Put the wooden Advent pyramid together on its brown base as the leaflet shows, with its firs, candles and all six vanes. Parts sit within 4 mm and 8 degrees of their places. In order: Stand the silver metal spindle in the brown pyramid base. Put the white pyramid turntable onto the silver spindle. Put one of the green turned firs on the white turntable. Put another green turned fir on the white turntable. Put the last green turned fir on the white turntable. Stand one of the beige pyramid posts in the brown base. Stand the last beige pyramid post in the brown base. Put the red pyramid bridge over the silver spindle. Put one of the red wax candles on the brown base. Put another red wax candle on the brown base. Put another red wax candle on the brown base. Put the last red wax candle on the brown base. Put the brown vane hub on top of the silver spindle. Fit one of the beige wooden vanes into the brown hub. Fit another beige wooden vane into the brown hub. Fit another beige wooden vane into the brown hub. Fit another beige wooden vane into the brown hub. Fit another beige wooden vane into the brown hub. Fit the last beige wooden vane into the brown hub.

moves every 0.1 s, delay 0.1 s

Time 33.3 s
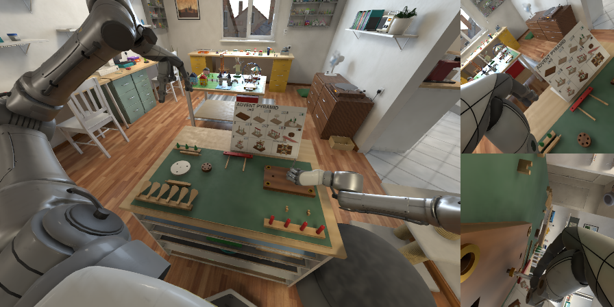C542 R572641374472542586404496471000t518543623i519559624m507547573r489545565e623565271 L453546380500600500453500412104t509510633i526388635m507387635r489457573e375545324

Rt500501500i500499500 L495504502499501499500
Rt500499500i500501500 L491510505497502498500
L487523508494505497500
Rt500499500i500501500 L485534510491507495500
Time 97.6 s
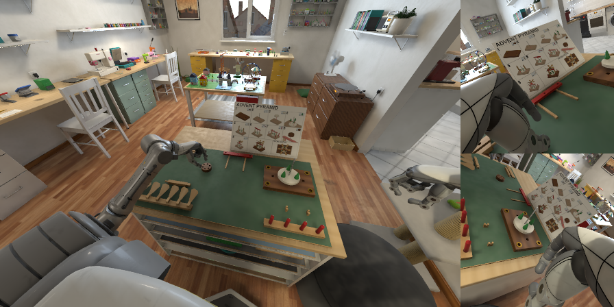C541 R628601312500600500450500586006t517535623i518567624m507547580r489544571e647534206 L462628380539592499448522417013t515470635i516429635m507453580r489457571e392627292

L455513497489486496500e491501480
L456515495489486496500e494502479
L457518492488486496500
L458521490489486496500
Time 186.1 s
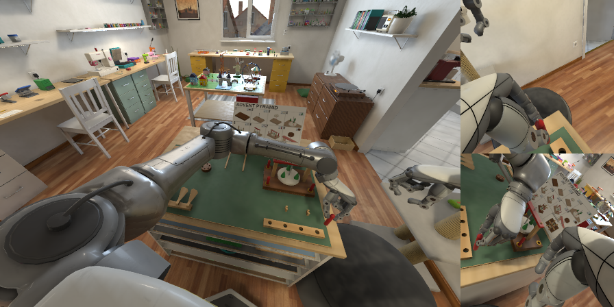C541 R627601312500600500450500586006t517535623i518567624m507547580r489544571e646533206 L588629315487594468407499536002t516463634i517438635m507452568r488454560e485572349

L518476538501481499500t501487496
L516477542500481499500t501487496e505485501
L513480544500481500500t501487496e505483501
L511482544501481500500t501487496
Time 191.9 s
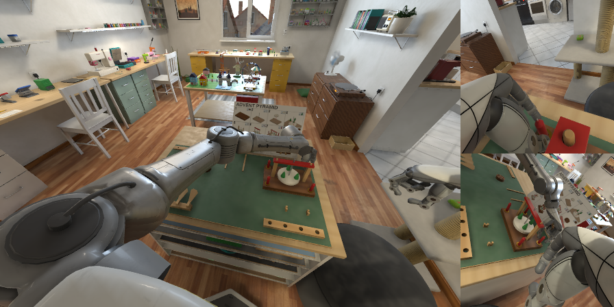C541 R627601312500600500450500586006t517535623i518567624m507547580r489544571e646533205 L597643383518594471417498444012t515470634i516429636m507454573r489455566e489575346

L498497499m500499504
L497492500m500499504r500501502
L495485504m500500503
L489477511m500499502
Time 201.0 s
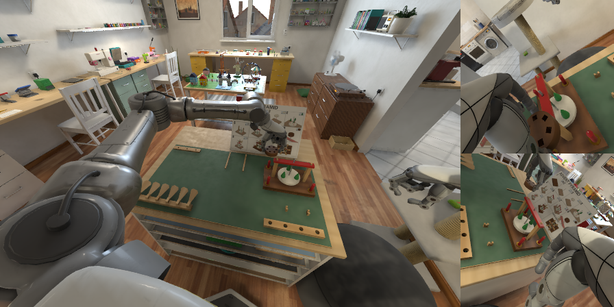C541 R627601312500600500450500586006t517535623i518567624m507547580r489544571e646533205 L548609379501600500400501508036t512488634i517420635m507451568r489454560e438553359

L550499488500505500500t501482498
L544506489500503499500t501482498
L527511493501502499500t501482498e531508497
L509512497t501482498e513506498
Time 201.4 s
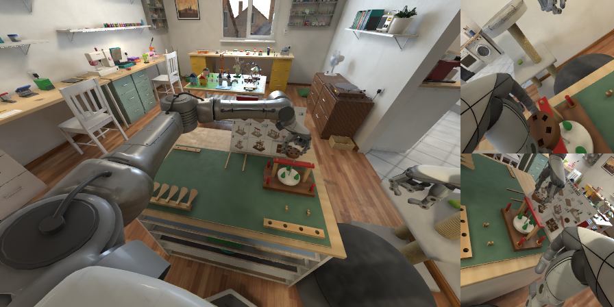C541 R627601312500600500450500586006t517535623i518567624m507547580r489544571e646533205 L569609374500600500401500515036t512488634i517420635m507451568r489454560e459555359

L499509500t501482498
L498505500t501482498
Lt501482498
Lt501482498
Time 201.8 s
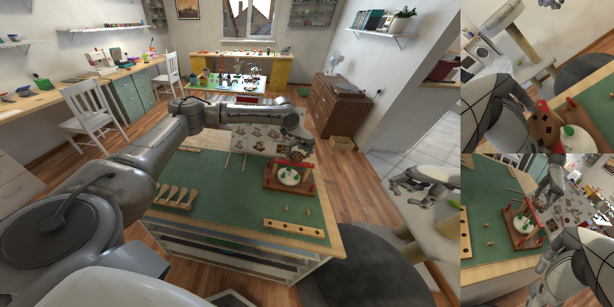C541 R627601312500600500450500586006t517535623i518567624m507547580r489544571e646533205 L572613373501600501401501516036t512488634i517420635m507451568r489454560e462557358

Lt501482498i501518496
Lt501482498
Lt501482498
Lt501482498
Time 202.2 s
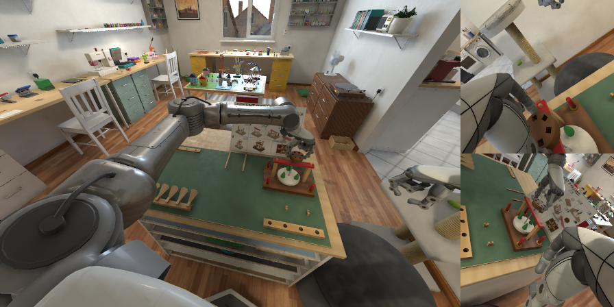C541 R627601312500600500450500586006t517535623i518567624m507547580r489544571e646533205 L572613373501600501401501516036t512488634i516420635m507451568r489454560e462557358

L497499499t501482498
L496499499t501482498
Lt501482498
Lt501482498
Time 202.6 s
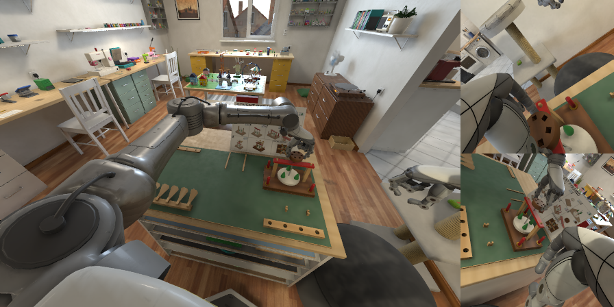C541 R627601312500600500450500586006t517535623i518567624m507547580r489544571e646533205 L572613373501600501401501516036t512488634i516420635m507451568r489454560e461557358

Lt501482498
Lt501482498
L499500500t501482498
L499502500500501501500t501482498
L499503500t501482498
L499502499t500482498
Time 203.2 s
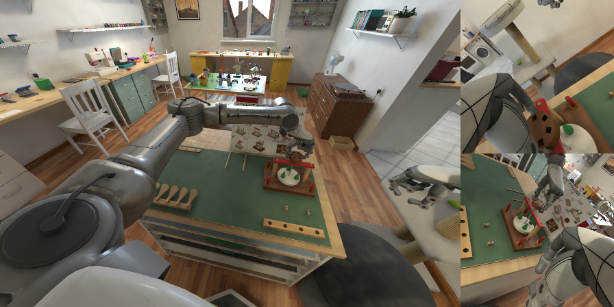C541 R627601312500600500450500586006t517535623i518567624m507547580r489544571e646533205 L572614374500600501401500517036t512488634i516420635m507451568r489454560e462557358

L498502499t500482498
L498502499t500482498
L498503500t500482498
Lt500482498
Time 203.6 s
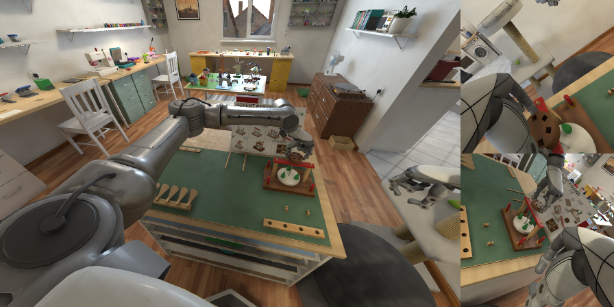C541 R627601312500600500450500586006t517535623i518567624m507547580r489544571e646533205 L571615374500600501401500517036t512488634i516420635m507451568r489454560e462558358

L499501499t500482498
L499500499t500482498
Lt500482498
Lt500482498
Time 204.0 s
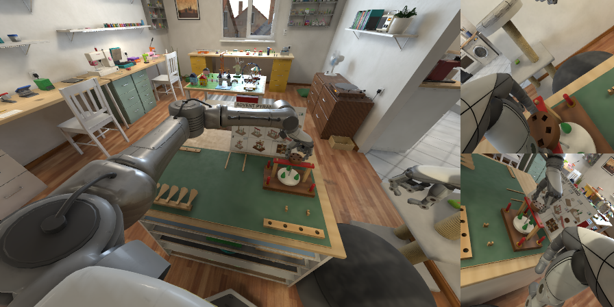C541 R627601312500600500450500586006t517535623i518567624m507547580r489544571e646533205 L572616374500600501401500517036t512488634i516420635m507451568r489454560e462558358

Lt500482498
L498500499t500482498
L498503499t500482498
L498505499t500482498
Lt500482498
Lt499482498
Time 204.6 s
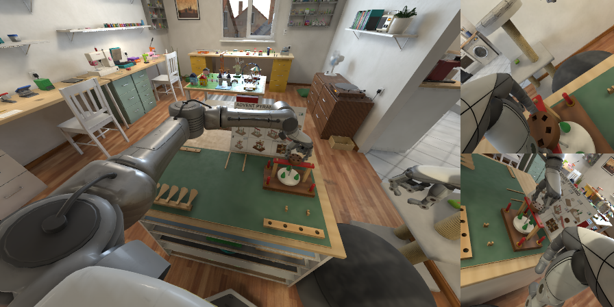C541 R627601312500600500450500586006t517535623i518567624m507547580r489544571e646533205 L571618374500600501401500517036t512488634i516420635m507451568r489454560e462559358

Lt499482498
Lt499482498
Lt499490499i501510498
Lt500499500i500501500
Lt500501500i500499500
hold
Lt500501500i500499500
hold
Lt499504500i500496500
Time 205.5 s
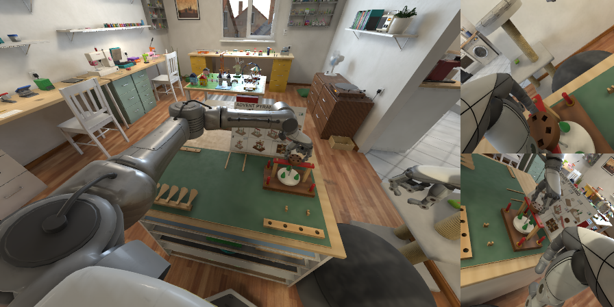C541 R627601312500600500450500586006t517535623i518567624m507547580r489544571e646533205 L571618374500600501401500517040t512490634i516418635m507451568r489454560e462559358

Lt499506500i500490500m500501505r500502505
Lt499504500i500490500m500501506r500503507
Lt500501500m500500506r500502508
L499496500t500498500m500500507r500501506
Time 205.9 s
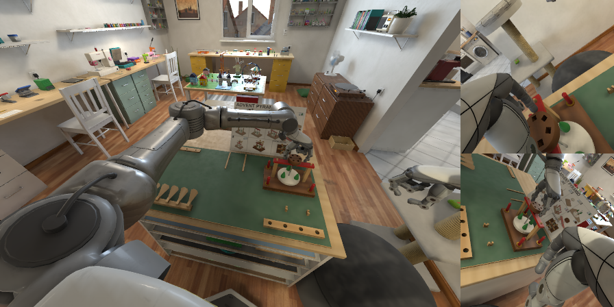C541 R627601312500600500450500586006t517535623i518567624m507547580r489544571e646533205 L571618374500600501401500517049t511495634i516408635m507453573r489456566e462559358

L499489500r500500504
L492482502t500497500m500501505
L478479507r500500501
L464481509r500500501
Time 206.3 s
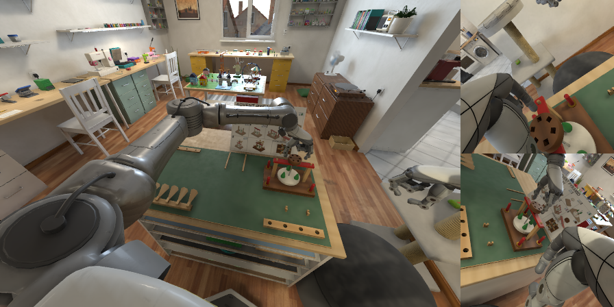C541 R627601312500600500450500586006t517535623i518567624m507547580r489544571e646533205 L569613375500600501401500517046t511493634i516407635m507453579r489457571e460557358

L452488508499501500500e460491502
L446495504t500498500i500503500
L445501500t501495500i501507500
L445504497t501492500i500510500
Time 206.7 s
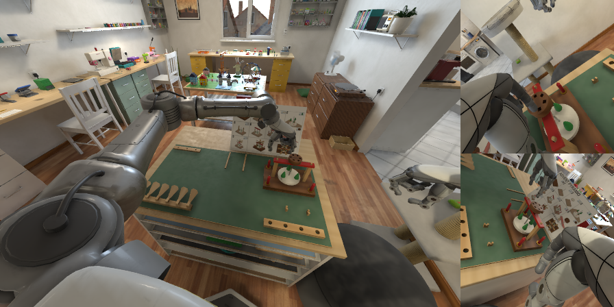C542 R627600312500600500450500586006t517535623i518567624m507547580r489544571e646533205 L550608378500600501402500517044t512491634i516409635m507453580r489457571e444553359

L445506495498500501500t501490500i500510500
L446507494t502490500i500510500e454497489
L446509492t501492500i500511500e456496487
L446510490498501501500t501493500i500511500e458497485
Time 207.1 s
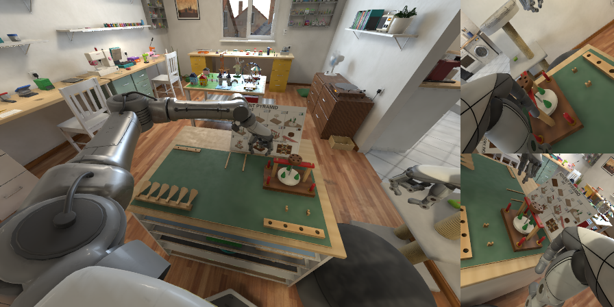C541 R627601312500600500450500586006t517535623i518567624m507547580r489544571e646533205 L527611376500600500401500517026t514480634i516422635m507453580r489457571e422553356

L446511490t501493500i500505500e457496483
L447511489t501491500i500504500
L448513487t500499500i501504499
L449513487498500500500t500495499i501511498m500500498r500500498
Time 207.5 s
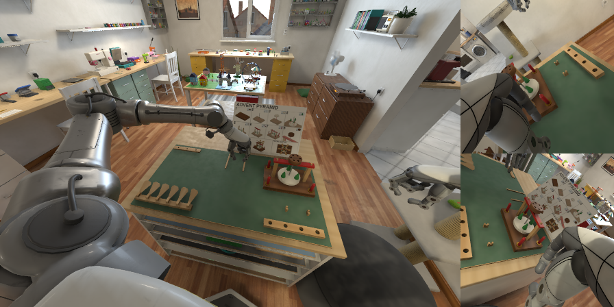C541 R628601312500600500450500586006t517535623i518567624m507547580r489544571e646533205 L505616372500600499402500518013t515471634i516430636m507453580r489457571e403550348

L449514486t500499500i500501500m499500500r499500500
L449514485t500497501r500500501
L449515484499501501500t500498500i500499500r500500501
L450515484t500491498i501508498m500500497r500499498
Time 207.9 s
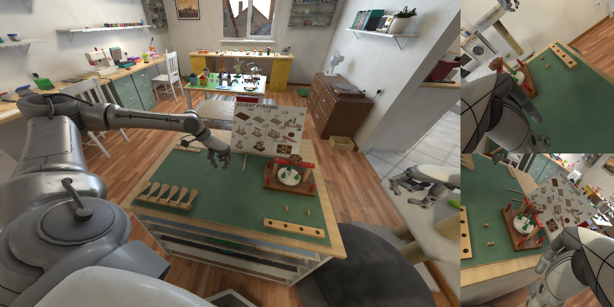C541 R628601312500600500450500586006t517535623i518567624m507547580r489544571e646533206 L483622366500600498402501518010t515469634i517433635m506453580r489457571e387546337

L451516483t500499500i499498500m501500500r501500500
L452517481498500501500m500500501r500500501
L453518479
L455518478
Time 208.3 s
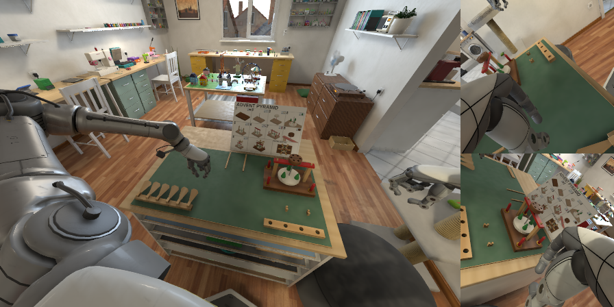C541 R628601312500600500450500586006t517535623i518567624m507547580r489544571e647533206 L462629359500600497402500518008t516467634i517433635m507453580r489456571e376540325

L456519476
L460521474499501501500
L465522472
L474520475
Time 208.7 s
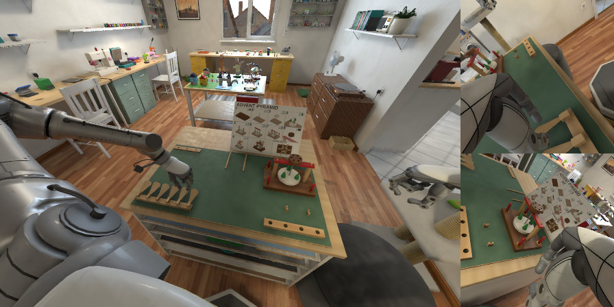C541 R628601313500600500450500586006t517535623i518567624m507547580r489544571e647533206 L444638349499600496402500519009t516467634i516432635m507453581r489456572e370533316

L487517485
L496513494
L499506498
hold
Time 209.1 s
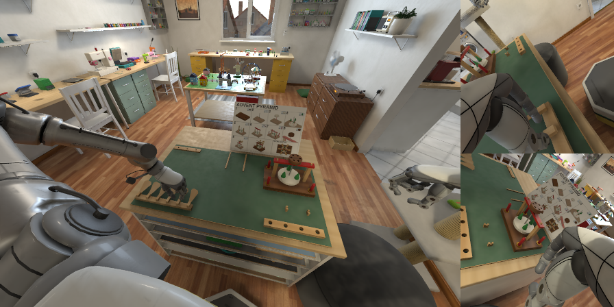C541 R628601313500600500450500586006t517535623i518567624m507547580r489544571e647533206 L439645344499600496402500519009t516467634i516432635m507453581r489456572e369533314

hold
hold
hold
hold
L502500499
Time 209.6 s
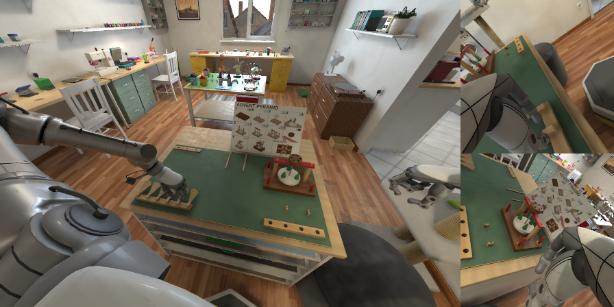C541 R628601313500600500450500586006t517535623i518567624m507547580r489544571e647533206 L439645344499600496402500519009t516467634i516432635m507453581r489456572e369533314

hold
L501499499
hold
hold
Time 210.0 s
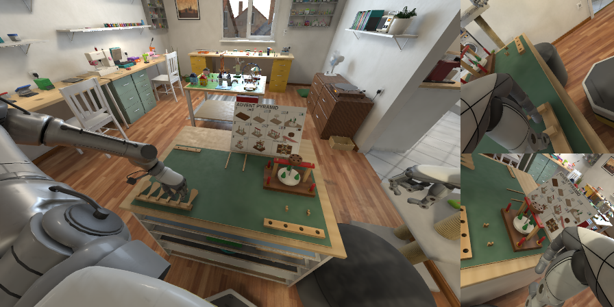C541 R628601313500600500450500586006t517535623i518567624m507547580r489544571e647533206 L440645344499600496402500519009t516467634i516432635m507453581r489456572e369533314

L499505500
L498511500499499499500
L498514500
L499512499500500500500e503509507
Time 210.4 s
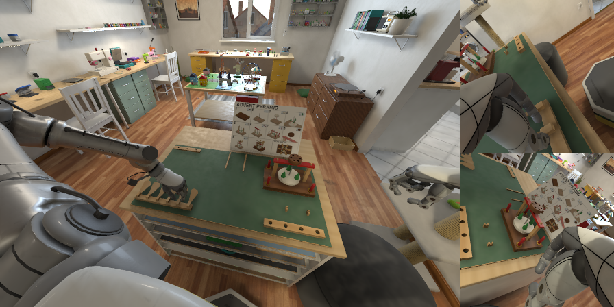C541 R628601313500600500450500586006t517535623i518567624m507547580r489544571e647533206 L439648344499600495402500518009t516467634i516432635m507453581r489456572e369535315

L500507499
hold
L500500499
Lt500497500i500500501
Lt501494500i500503501
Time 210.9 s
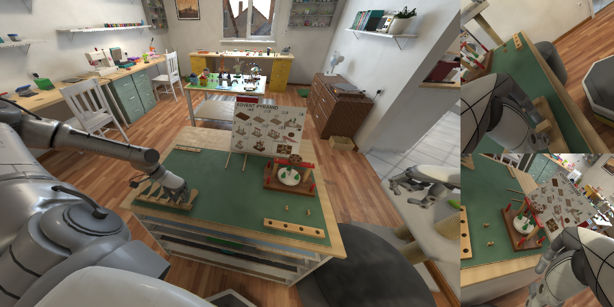C541 R628601313500600500450500586006t517535623i518567624m507547580r489544571e647533206 L439651344499600495402500519009t516467634i516432635m507453581r489456572e369537317

Li501504500
Lt501495500i501506500
Lt500499500i501507500
Li500506500
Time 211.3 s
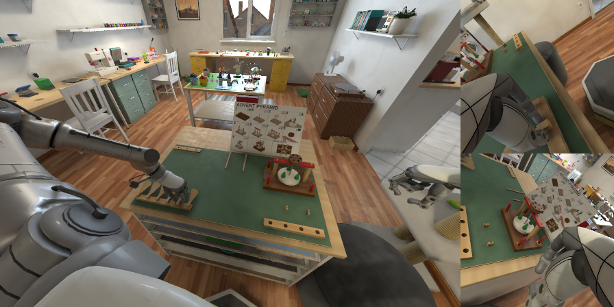C541 R628601313500600500450500586006t517535623i518567624m507547580r489544571e647533206 L439651344499600495402500519003t516463635i517435636m506453580r489456572e369537317

Lt500500499i501508499
Lt501495499i501507498r500500499
Lt501489497i502511496m500500498r500500498
Lt502483495i503515494m500500496r500500497
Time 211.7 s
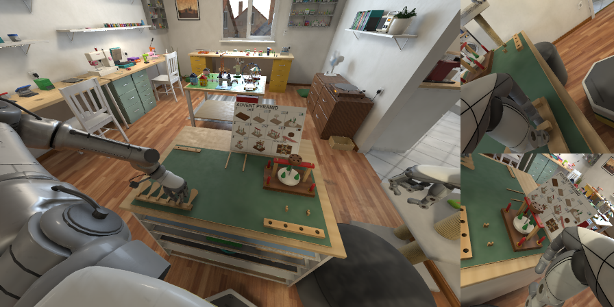C541 R628601313500600500450500586006t517535623i518567624m507547580r489544571e646533206 L439651344499600495402500519002t516464635i517439637m506453580r489456572e369537317

L499499499t502483495i503516494r500500497
L499493499t501484495m500500497r500500497
L499486500t502484495m500500497r500500497
L499482500t502485495m500500497r500500497
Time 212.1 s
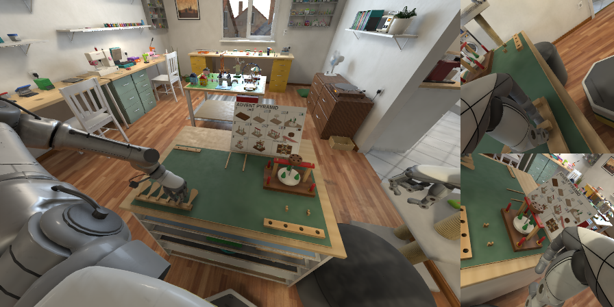C541 R628601313500600500450500586006t517535623i518567624m507547580r489544571e647533206 L439650344499600495402500519000t517462635i518439636m506453576r489456568e369537316

L500483499t502485495m500500497r500499497
L500489499t502485495m500500497r500499497
hold
Lt502485495m500500497r500499497
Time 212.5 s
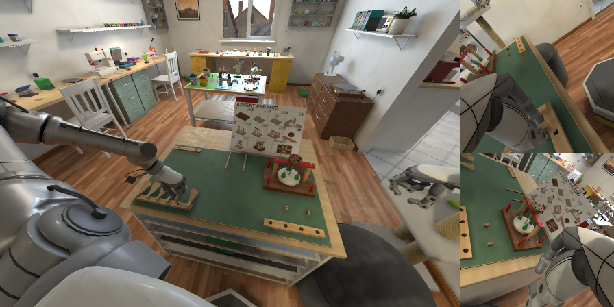C541 R628601313500600500450500586006t517535623i518567624m507547580r489544571e647533206 L439644344499600495402500519000t517462635i518439636m507453573r489455564e369532314

hold
L500498500t502485495m500499497r500499498
L502494503
L506489508
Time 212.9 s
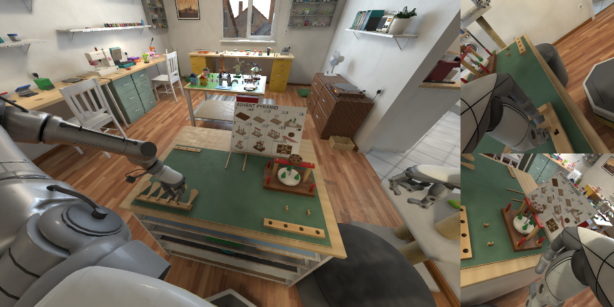C541 R628601313500600500450500586006t517535623i518567624m507547580r489544571e647533206 L439644344499600495402500519000t517462635i518439636m507453569r489454561e369532314

L517483516500501500500
L528479524500503500500
L536476527500504500500
L541476525500505499500
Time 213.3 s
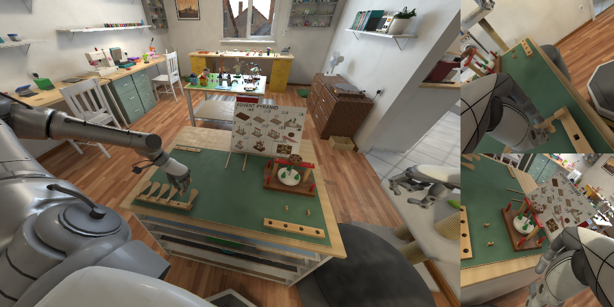C541 R628601313500600500450500586006t517535623i518567624m507547580r489544571e647533206 L446637351499600495402500521000t517462635i518439636m507452568r489454561e371534317

L544477522501505499500
L545478521501505499500e522516529
L546479519501505499500
L547479519501505499500
